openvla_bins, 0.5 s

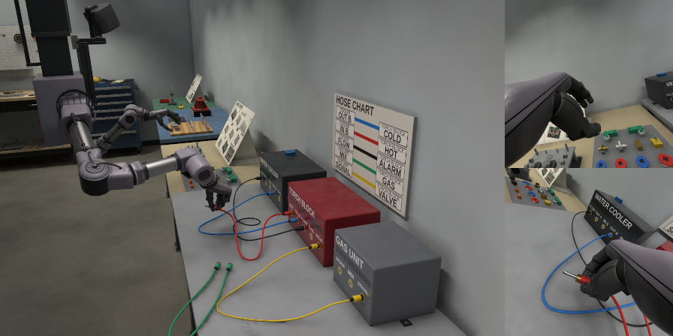R -136 144 1542, -8 90 43, 61 -29 73, 9, tips 15 35 124, 22 60 126, 5 59 125, -12 42 56, -28 39 51. L -401 -217 2139, 70 70 14, -67 71 -21, 41, tips 15 -19 124, 23 -75 125, 5 -74 125, -13 -75 122, -34 -75 109. Base. Camera 726, -3 -95 -32

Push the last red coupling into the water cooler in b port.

128 128 128 128 128 128 0 128 128 128 128 128 128 128 128 128 128 128 128 128 128 128 128 128 128 128 128 128 109 128 128 128 128 128 128 128 128 128 128 128 128 128 128 128 193 160 144
